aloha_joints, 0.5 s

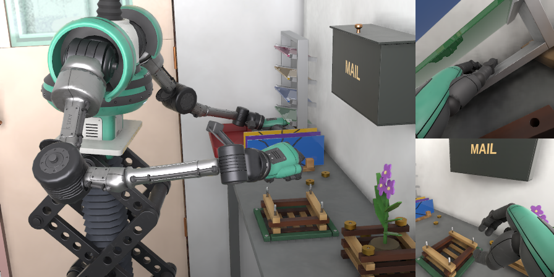R joints -5 52 14 101 117 -59 -34, 454 -297 212, 7 70 -71, 84 34 43, 32, tips 15 23 125, 24 71 126, 6 70 125, -10 40 66, -22 39 59. L joints 27 28 38 37 87 -40 -91, 544 603 -8, 54 2 -84, -84 -12 -54, 25, tips 68 -88 87, 31 -124 113, 6 -132 120, -20 -124 114, -44 -105 99. Torso joints 273. Base. Camera 402 -1432 641, -8 95 -29, 100 8 -4
[0.470, 0.492, 0.662, 0.652, 1.518, -0.700, -1.597, 0.26, 0.068, -0.088, 0.087, 0.031, -0.124, 0.113, 0.006, -0.132, 0.120, -0.020, -0.124, 0.114, -0.044, -0.105, 0.099, -0.091, 0.907, 0.241, 1.756, 2.049, -1.023, -0.585, 0.34, 0.015, 0.023, 0.125, 0.024, 0.071, 0.126, 0.006, 0.070, 0.125, -0.010, 0.040, 0.066, -0.022, 0.039, 0.059, 0.273, 0.000, 0.000, 0.000]

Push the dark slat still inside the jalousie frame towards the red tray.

[0.506, 0.505, 0.655, 0.607, 1.514, -0.696, -1.598, 0.13, 0.066, -0.090, 0.086, 0.030, -0.112, 0.119, 0.006, -0.117, 0.127, -0.018, -0.109, 0.121, -0.041, -0.094, 0.104, -0.091, 0.907, 0.241, 1.756, 2.049, -1.023, -0.585, 0.34, 0.015, 0.023, 0.125, 0.024, 0.071, 0.126, 0.006, 0.070, 0.125, -0.010, 0.040, 0.065, -0.021, 0.039, 0.059, 0.273, 0.000, 0.000, 0.000]
